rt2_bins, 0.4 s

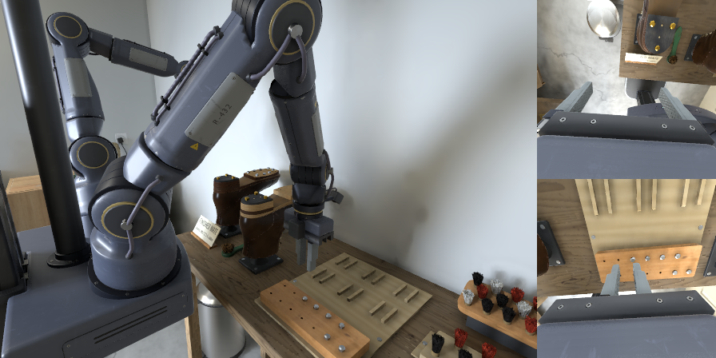R 390 -275 112, 0 0 -100, -1 -100 0, 21. L 363 258 340, 0 0 -100, 0 -100 0, 110. Base. Camera -43 -671 473, 61 75 -27, 78 -63 0

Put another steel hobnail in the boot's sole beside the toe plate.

0 117 119 78 128 128 128 205 128 128 128 128 128 128 0 128 128 128
